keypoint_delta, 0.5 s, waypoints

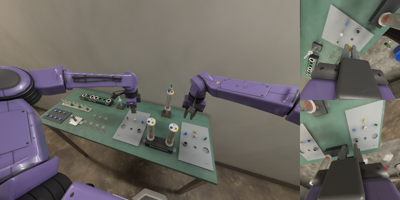R 210 436 343, 0 100 0, 94 0 -33, 23. L -96 456 401, 0 100 1, 5 1 -100, 11. Base. Camera 644, 0 68 73, 100 0 0

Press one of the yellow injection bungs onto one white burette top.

R589580510501500498503500502 L570420421499500509501500487 B500500500
